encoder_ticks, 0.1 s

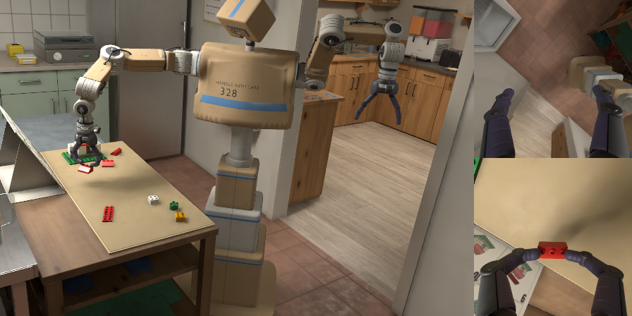R joints 100 61 -125 69 -66 13 24, 378 -557 84, 0 0 -100, 25 97 0, 35, tips 0 -27 130, 0 24 131. L joints 137 -2 93 94 85 46 -93, 300 500 383, 0 0 -100, 0 -100 0, 126, tips 0 75 146, 0 -74 147. Torso joints 595. Base. Camera 1901 125 831, -92 -7 -38, -11 99 9
3187,2742,622,2835,1298,2201,2319,35,0,-27,130,0,24,131,3606,2029,3107,3117,3011,2575,987,126,0,75,146,0,-74,147,595,0,0,2048

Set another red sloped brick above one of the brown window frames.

3230,2790,635,2922,1258,2165,2124,19,0,-18,127,0,12,125,3603,2028,3106,3122,3007,2571,981,126,0,75,146,0,-74,147,598,0,0,2048
